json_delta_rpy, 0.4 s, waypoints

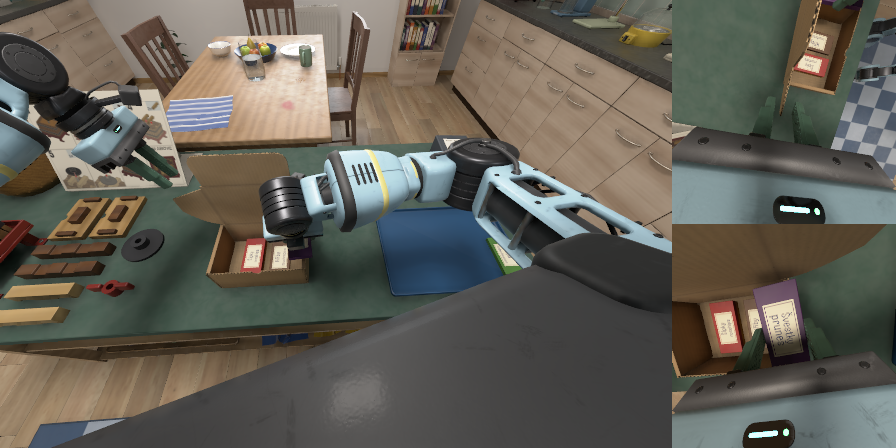R 491 -34 123, 35 -5 -94, -17 -99 -1, 54. L 633 194 258, -7 -34 -94, -97 26 -3, 25. Base. Head -19 54. Camera 185 -24 576, 56 -19 -81, -32 -95 0

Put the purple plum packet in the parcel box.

{"right": {"position": {"x": 15.1, "y": 62.5, "z": 0.0}, "rotation": {"roll": 0.0, "pitch": 0.1, "yaw": -4.9}, "grip": 0.41}, "left": {"position": {"x": -0.4, "y": 0.7, "z": -0.4}, "rotation": {"roll": 0.0, "pitch": -0.2, "yaw": 0.1}}, "base": {"forward": 0.2, "left": -0.3, "turn_left": -0.1}, "head": {"pan": 0.1, "tilt": 0.0}}
